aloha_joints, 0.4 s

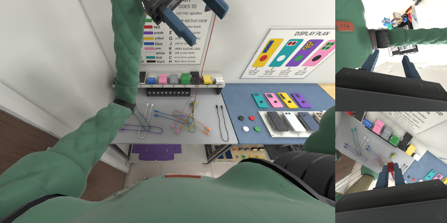R joints 115 56 -93 106 106 -94 16, 738 -295 1402, 13 10 -99, 58 -81 0, 15. L joints 56 -9 -26 125 -61 99 -40, 370 -124 1467, -74 -54 -39, 35 -82 46, 60. Torso joints 799. Base. Head -9 54. Camera 136 -18 1548, 57 -9 -82, -16 -99 0
[0.972, -0.151, -0.461, 2.186, -1.066, 1.727, -0.691, 0.55, 2.009, 0.976, -1.619, 1.857, 1.844, -1.640, 0.283, 0.14, 0.799, 0.000, 0.000, 0.000, -0.164, 0.948]

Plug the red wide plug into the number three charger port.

[0.856, -0.093, -0.654, 2.154, -1.350, 1.794, -0.900, 0.55, 2.009, 0.976, -1.620, 1.859, 1.843, -1.639, 0.285, 0.00, 0.801, 0.000, 0.000, 0.000, -0.163, 0.947]
